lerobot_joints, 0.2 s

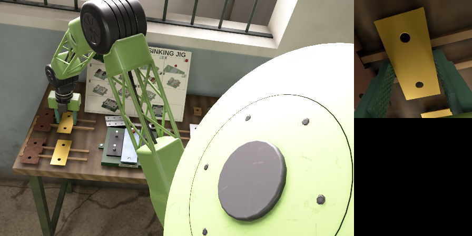R joints -3 36 108 0 36 41, 810 35 11, 0 0 -100, -62 -78 0, 52. Torso joints 539. Base. Camera -124 412 1003, 50 -54 -68, -62 -77 15
{"j1.pos": -2.7, "j2.pos": 36.1, "j3.pos": 108.0, "j4.pos": 0.0, "j5.pos": 35.9, "j6.pos": 41.1, "grip.pos": 50, "t1.pos": 538.6, "forward.pos": 0.0, "left.pos": 0.0, "turn_left.pos": 0.0}

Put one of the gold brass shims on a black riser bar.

{"j1.pos": -2.6, "j2.pos": 35.1, "j3.pos": 107.6, "j4.pos": 0.0, "j5.pos": 37.3, "j6.pos": 41.0, "grip.pos": 37, "t1.pos": 538.8, "forward.pos": 0.0, "left.pos": 0.1, "turn_left.pos": 0.0}
